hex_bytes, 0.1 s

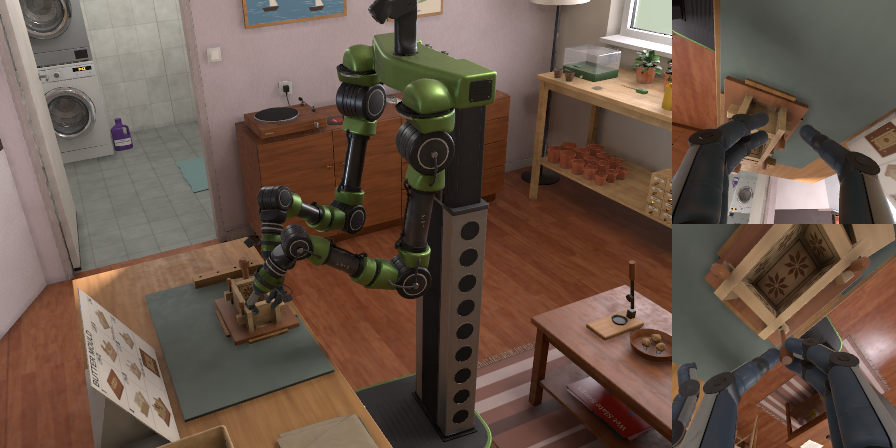R -223 988 1561, 2 100 7, 21 -7 98, 3, tips 0 -12 145, 12 9 146, -12 7 146. L -250 994 1430, -24 92 31, -75 3 -66, 33, tips 0 26 146, 12 -25 146, -12 -25 147. Base. Camera 1996, -2 47 88, 100 5 0

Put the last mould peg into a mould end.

83B7D27FA801819801FF1800800800800800800800800800800800800800800800BC5800800800800800800800800800800800800
